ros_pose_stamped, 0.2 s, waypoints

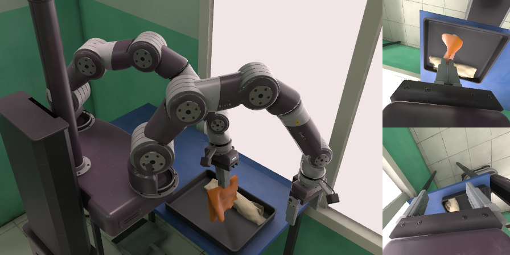R 379 -476 170, -1 0 -100, -99 16 0, 93. L 300 -241 185, 1 -17 -99, -2 99 -17, 5. Base. Camera -444 -794 1041, 60 56 -58, 69 -72 1
right_pose: {position: {x: 0.3788, y: -0.4759, z: 0.1697}, orientation: {x: 0.647, y: -0.763, z: 0.000, w: 0.003}}
right_gripper: {position: 0.0925}
left_pose: {position: {x: 0.3004, y: -0.2415, z: 0.1847}, orientation: {x: -0.008, y: 0.996, z: -0.085, w: 0.003}}
left_gripper: {position: 0.0047}
base: {forward: 0.0000, left: 0.0000, turn_left: 0.000}

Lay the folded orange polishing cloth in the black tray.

right_pose: {position: {x: 0.3789, y: -0.4765, z: 0.1693}, orientation: {x: 0.648, y: -0.762, z: 0.000, w: 0.004}}
left_pose: {position: {x: 0.2998, y: -0.3015, z: 0.1678}, orientation: {x: -0.024, y: 0.996, z: -0.087, w: 0.003}}
left_gripper: {position: 0.0044}
base: {forward: 0.0000, left: -0.0001, turn_left: 0.000}
